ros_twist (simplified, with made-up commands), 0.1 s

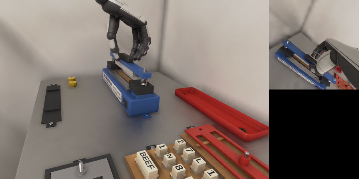R 677 47 148, 3 0 -100, 98 -22 3, 40, tips 21 35 176, 30 97 178, 6 96 178, -18 97 173, -39 99 155. Base. Camera 270 -430 266, 64 67 -38, 73 -68 5

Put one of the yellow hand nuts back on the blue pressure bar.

twist: {linear: {x: -0.047, y: 0.085, z: 0.084}, angular: {x: 0.00, y: 0.01, z: 0.08}}
gripper: {position: 0.039}
thumb: {thumb_x: 0.000, thumb_y: 0.000, thumb_z: 0.000}
index: {index_x: 0.000, index_y: 0.000, index_z: 0.000}
middle: {middle_x: 0.000, middle_y: 0.000, middle_z: 0.000}
ring: {ring_x: 0.000, ring_y: 0.000, ring_z: 0.000}
little: {little_x: 0.000, little_y: 0.000, little_z: 0.000}
cmd_vel: {linear: {x: 0.000, y: 0.000}, angular: {z: 0.00}}
